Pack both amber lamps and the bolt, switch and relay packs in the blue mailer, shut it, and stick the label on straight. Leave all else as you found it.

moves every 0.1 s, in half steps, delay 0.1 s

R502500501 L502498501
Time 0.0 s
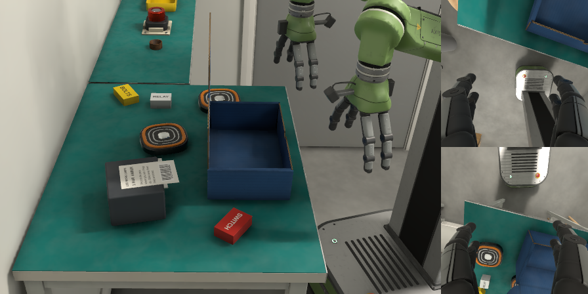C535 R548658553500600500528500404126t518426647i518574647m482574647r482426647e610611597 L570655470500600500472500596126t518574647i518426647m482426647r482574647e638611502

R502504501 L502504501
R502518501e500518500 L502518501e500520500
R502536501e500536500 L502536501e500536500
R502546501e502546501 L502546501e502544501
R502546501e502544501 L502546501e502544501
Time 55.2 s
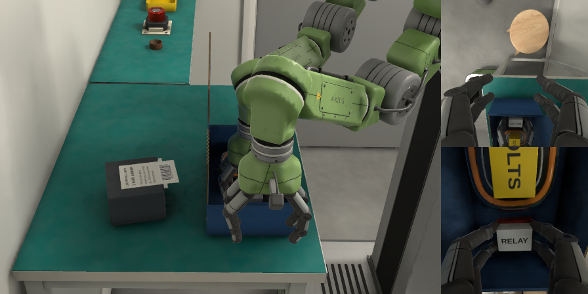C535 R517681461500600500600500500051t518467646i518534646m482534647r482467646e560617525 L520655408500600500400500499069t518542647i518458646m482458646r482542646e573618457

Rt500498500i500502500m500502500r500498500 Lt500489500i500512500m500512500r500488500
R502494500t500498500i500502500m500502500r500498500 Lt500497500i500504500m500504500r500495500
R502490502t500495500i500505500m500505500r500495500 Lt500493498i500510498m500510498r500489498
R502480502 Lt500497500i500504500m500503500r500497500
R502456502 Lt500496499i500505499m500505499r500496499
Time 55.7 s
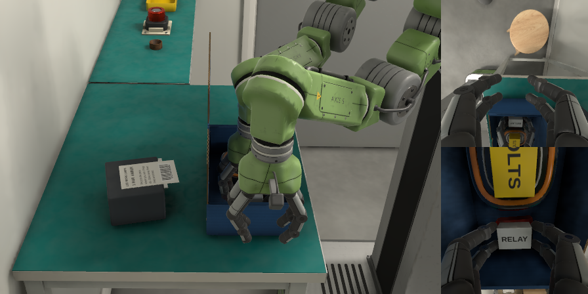C535 R517680461500600500600500500060t518462647i518538646m482538647r482463647e560616525 L520655408500600500400500499038t518527646i518473646m482474646r482526646e573618457

R502432500 Lt500500501i500499501m500499501r500501501
R502424502
R502430502 Li500499501
R502446502
R502466502
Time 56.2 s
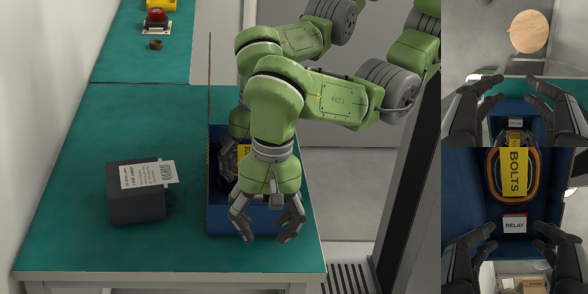C535 R517664461499600499600501500064t518460647i518540646m482540647r482461646e560612525 L520655408500600500400500499036t518526647i518474647m482474647r482526647e573618457

R502484502
R502494502
hold
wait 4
L502498504
hold
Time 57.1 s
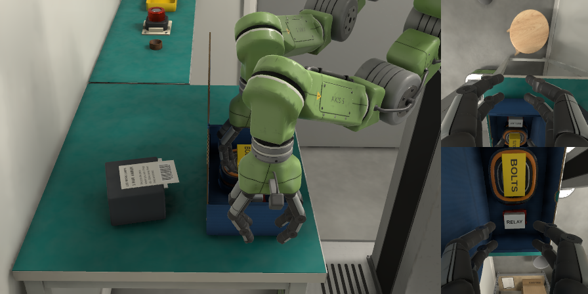C535 R517660461500600500600500500064t518460647i518540646m482540647r482461646e560610524 L520655408500600500400500499036t518526647i518474647m482474647r482526647e573618457

hold
hold
B498502500
B493509500
B485518500
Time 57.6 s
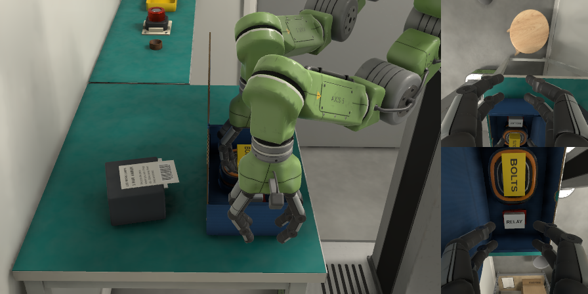C535 R517660460500600500600500500064t518460647i518540646m482540647r482461646e561610523 L520655408500600500400500499036t518526647i518474647m482474647r482526647e575618456

B476527500
B469535501
B463541501
B460546501
B458548500
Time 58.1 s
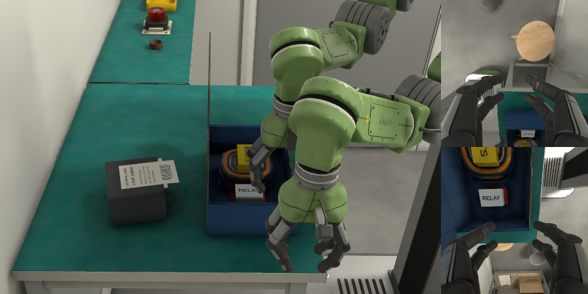C535 R533660443500600500600500500064t518460647i518540646m482540647r482461646e573610509 L536655390500600500400500499036t518526647i518474647m482474647r482526647e587618442

B458549500
B459547500
B461544501
B465539501
L502496504 B471532501
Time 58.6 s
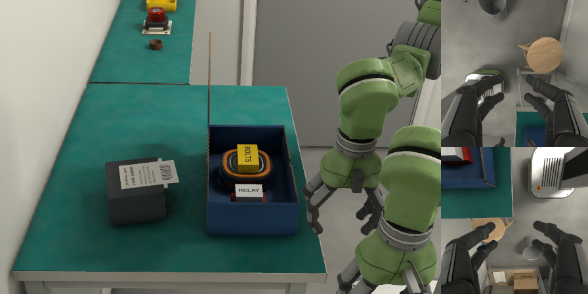C535 R555660417500600500600500501064t518460647i518540646m482540647r482461646e595610483 L558655365500600500400500499036t518526647i518474647m482474647r482526647e609618416

B479524500
B487515500
B495507500
hold
hold
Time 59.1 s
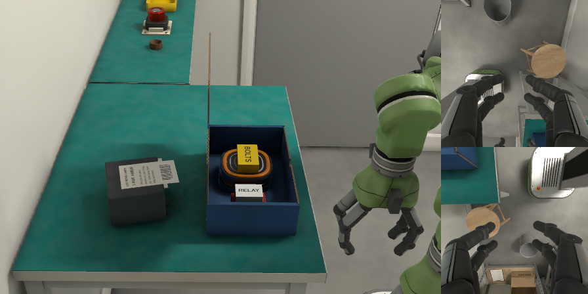C535 R563660408499600500600501501064t518460647i518540646m482540647r482461646e606610472 L566654355500600500400500499036t518526647i518474647m482474647r482526647e620618405

hold
hold
hold
hold
hold
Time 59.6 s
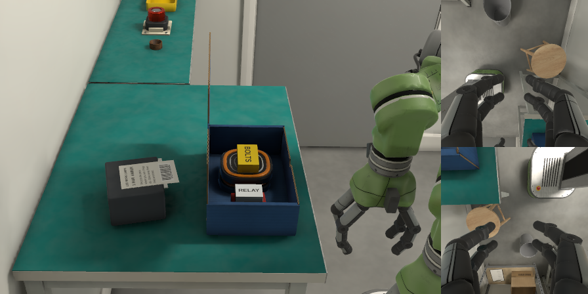C535 R563660408500600500600500501064t518460647i518540646m482540647r482461646e605610471 L566655355500600500400500499036t518526647i518474647m482474647r482526647e620618404

hold
R488500535498500500500t500503500i500497500m500497500r500503500 L468496516
R474502565496500500500t500508500i500492500m500492500r500508500 L436496527
R464504586496500500500t500512500i500488500m500488500r500512500 L417494537
R461506596496500500500t500505500i500496500m500496500r500504500 L407494542
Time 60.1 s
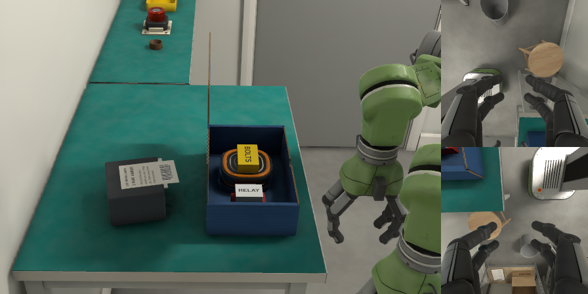C535 R558660419500600498600500501050t518467647i518533647m482533647r482467647e605613480 L554654360501600500400501499036t518526647i518474647m482474647r482526647e613616403

R458506600496500502500t500504499i500493499m500493499r500507499 L404492543502500502500
R458506602496500502500t500502500i500498500m500497500r500502500 L406490546
R460504600496500500500t500504500i500495500m500495500r500504500 L410484550504500502500
R460504600496500500500i500495499m500495499r500505499 L415480559508500501500
R458504600t500501500i500499500m500498500r500501500 L422472565512500501500
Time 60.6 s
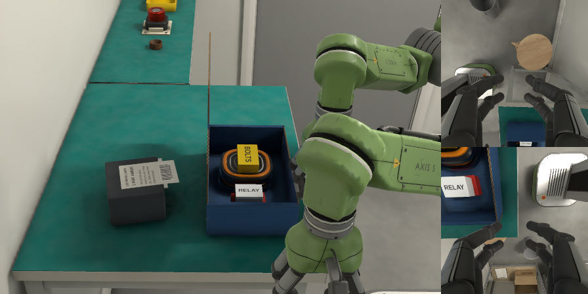C535 R546662446500600492600500501037t518473646i518527646m482526646r482473646e606619496 L529652373501600504400501499036t518526647i518474647m482474647r482526647e596609402

R458504602498500500500t500503499i500496499m500496499r500504499 L431466573516500502500
R460502602496500500500t500507498i500491498m500490498r500509498 L440460580518500504500
R460500600496500502500t500501500i500498500m500498500r500502500 L448460583518500502500
R460496600498500502500t500498501i500503501m500504501r500497501 L454458587516500502500
R462492602498500500500 L457460590514500502500
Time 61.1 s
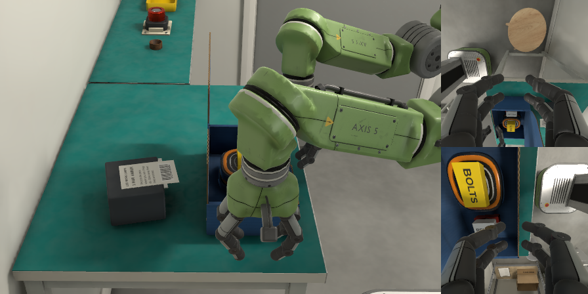C535 R536663470500599489600500501028t518477646i518521645m482520645r482479645e605620505 L514643392501599517400501499036t518526647i518474647m482474647r482526647e586600404

R462488602496500500500 L459462590510500501500
R464486601 L459464592508500501500
R464482601498500502500 L459464594506500501500
R466478601498500502500 L463464592506500501500
R466474599498500500500 L468468583506500503500
